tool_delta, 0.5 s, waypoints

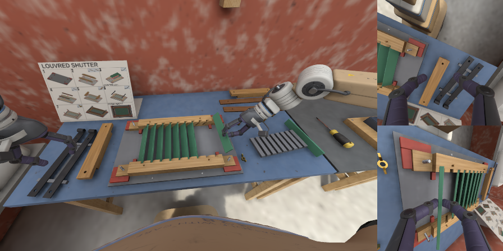R 159 427 313, -61 79 -6, -78 -61 -9, 2, tips 0 -9 145, 0 9 146. L -388 342 171, 0 100 0, -85 0 -52, 53, tips 0 35 146, 0 -35 146. Base. Camera 530, 0 76 65, 100 0 0

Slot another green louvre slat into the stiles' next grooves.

R495538552486497502498t500521488i500467479 L500500500500500500501t500499499i500499500 B500500501
